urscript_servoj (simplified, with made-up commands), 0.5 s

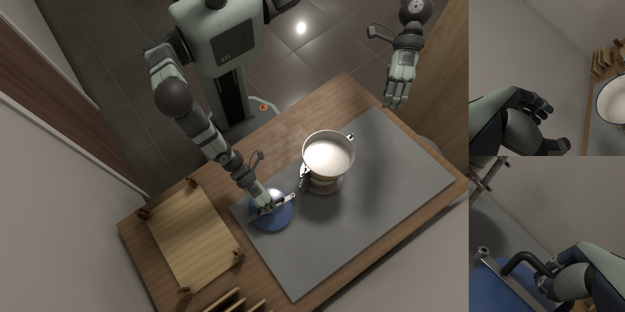R joints 122 8 9 110 -5 47 -12, 586 -149 67, 38 14 -91, 92 3 39, 0, tips 13 40 102, 18 44 105, 3 35 102, -10 37 102. L joints 141 59 54 99 30 -23 -74, 562 214 345, 29 -28 -91, -65 64 -41, 40, tips 13 -13 104, 18 -65 105, 4 -66 105, -10 -66 102. Torso joints 662. Base. Camera 802 -250 1031, -41 8 -91, 48 87 -14
right: servoj([2.1223, 0.1433, 0.1562, 1.9165, -0.0899, 0.8162, -0.2017])
right: rq_move(255)
right: set_thumb([0.013, 0.040, 0.102])
right: set_index([0.018, 0.044, 0.105])
right: set_middle([0.003, 0.035, 0.102])
right: set_ring([-0.010, 0.037, 0.102])
left: servoj([2.4635, 1.0380, 0.9483, 1.7294, 0.5159, -0.4077, -1.2929])
left: rq_move(129)
left: set_thumb([0.013, -0.013, 0.104])
left: set_index([0.018, -0.065, 0.105])
left: set_middle([0.004, -0.066, 0.105])
left: set_ring([-0.010, -0.066, 0.102])
set_torso([0.662])
set_base([0.000, 0.000, 0.0000])

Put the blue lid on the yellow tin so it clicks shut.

right: servoj([2.4643, 0.1857, 0.1671, 2.0315, -0.0262, 0.5923, -0.1642])
right: set_thumb([0.020, 0.069, 0.082])
right: set_index([0.015, 0.020, 0.091])
right: set_middle([0.005, 0.031, 0.100])
right: set_ring([-0.009, 0.035, 0.100])
left: rq_move(130)
left: set_ring([-0.010, -0.066, 0.103])
set_base([0.000, 0.000, -0.0001])
